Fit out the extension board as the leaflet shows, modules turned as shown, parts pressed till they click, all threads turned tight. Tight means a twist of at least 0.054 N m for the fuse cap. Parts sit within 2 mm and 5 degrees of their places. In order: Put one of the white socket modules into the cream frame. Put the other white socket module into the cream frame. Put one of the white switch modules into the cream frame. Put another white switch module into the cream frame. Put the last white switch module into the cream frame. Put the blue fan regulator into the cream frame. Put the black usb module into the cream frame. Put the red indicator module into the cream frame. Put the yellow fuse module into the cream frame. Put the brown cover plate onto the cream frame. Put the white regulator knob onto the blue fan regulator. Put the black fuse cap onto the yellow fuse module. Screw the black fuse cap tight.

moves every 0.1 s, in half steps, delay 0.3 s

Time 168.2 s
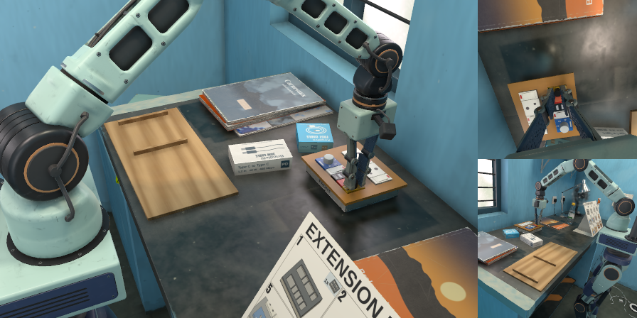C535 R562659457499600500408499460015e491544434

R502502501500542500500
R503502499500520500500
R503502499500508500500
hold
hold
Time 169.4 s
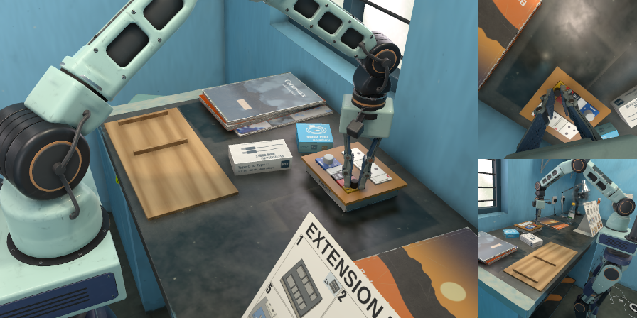C535 R562660457499600500402499521020e488546440

R501492498
R501474498
R500452500501500498500
R494436498503492492500
R482430491506480484500
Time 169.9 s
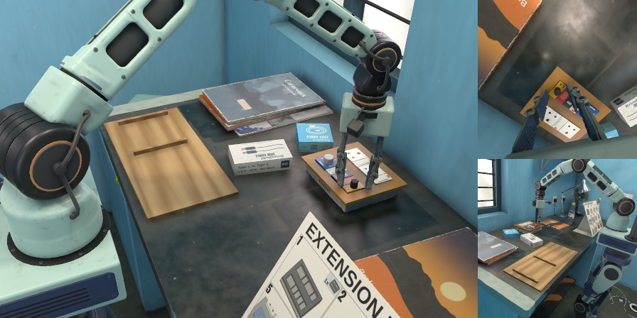C535 R562658457499600500402499521045e488546440

R468430483509466475500
R456434476510454466500
R450450474508448462500
R453470473503448459500
R461488479502458465500
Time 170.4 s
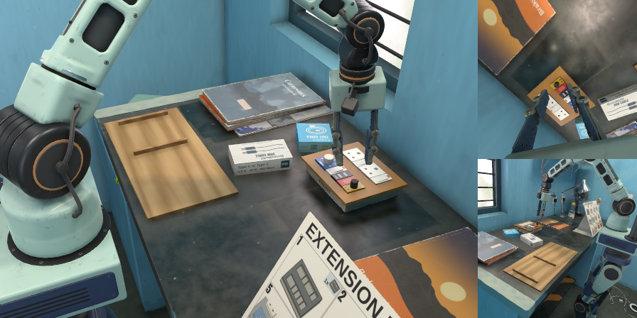C535 R557641454514599507401514502045e477530433

R474498485501474477500
R487502491499486487500
hold
hold
hold
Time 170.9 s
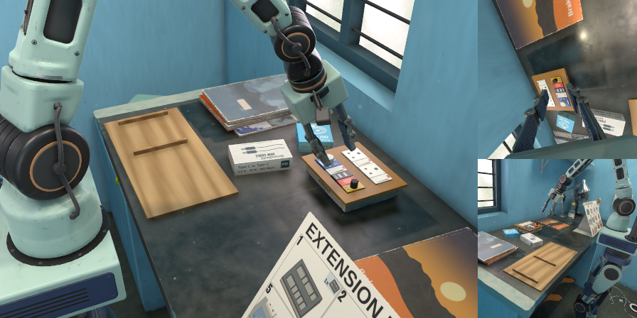C535 R547635449539590520416543469045e460512414

hold
hold
hold
hold
hold
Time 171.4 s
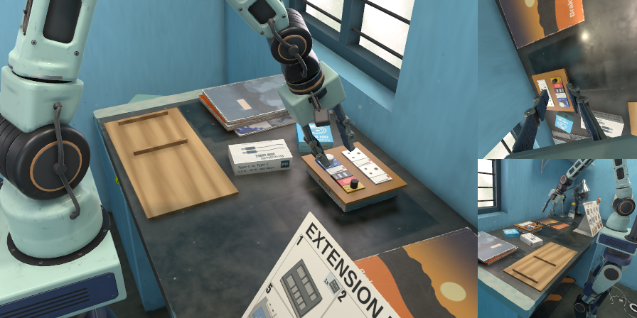C535 R547635449539590520416544467045e460512413

hold
hold
hold
hold
hold
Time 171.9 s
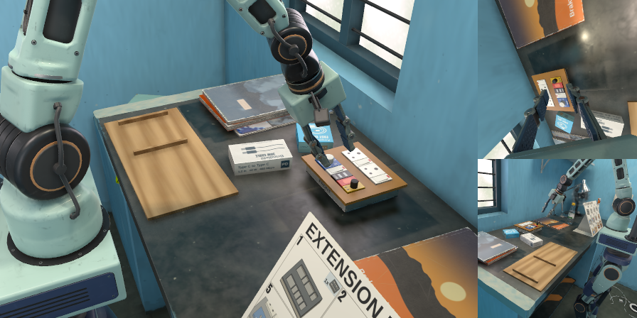C535 R547635449539590520416544467045e460512413

done
